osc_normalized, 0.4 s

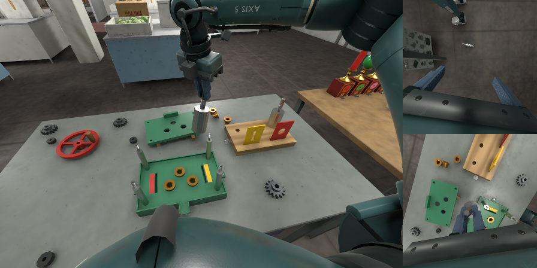R 509 -107 1064, 12 -17 -98, -80 -60 1, 13. L -60 692 833, -9 -29 -95, -96 26 1, 110. Base. Head -12 45. Camera 110 -17 1302, 70 -14 -70, -20 -98 0

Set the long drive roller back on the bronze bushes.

[-0.409, 0.408, -0.081, -0.217, -0.150, -0.106, 1.00, 0.000, 0.000, 0.000, 0.000, 0.000, 0.000, -1.00, 0.000, 0.000, 0.000, 0.000, 0.000]
